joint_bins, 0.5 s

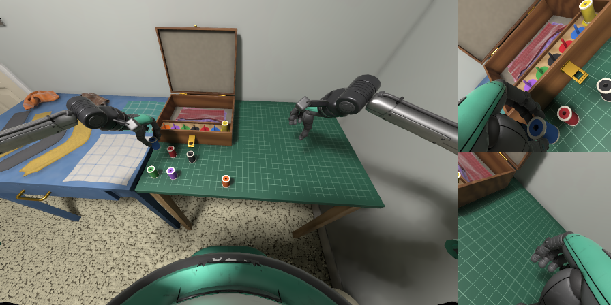R joints 56 67 -56 117 53 -65 42, 504 -239 174, 1 0 -100, 99 14 1, 60, tips 15 9 124, 21 84 125, 4 85 126, -13 85 122, -28 87 110. L joints 61 75 -70 111 65 -47 22, 496 284 125, 0 0 -100, -95 33 1, 22, tips 14 -26 124, 24 -63 126, 6 -64 125, -10 -42 56, -22 -42 51. Torso joints 299. Base. Head 0 48. Camera 109 0 547, 61 0 -79, 0 -100 0

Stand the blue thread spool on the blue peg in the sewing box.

128 128 128 128 128 128 128 160 128 128 128 128 128 128 128 128 128 128 128 128 128 128 128 142 89 128 116 103 98 166 20 128 128 128 128 128 128 128 128 128 128 128 128 128 128 128 128 128 128 128 128 128
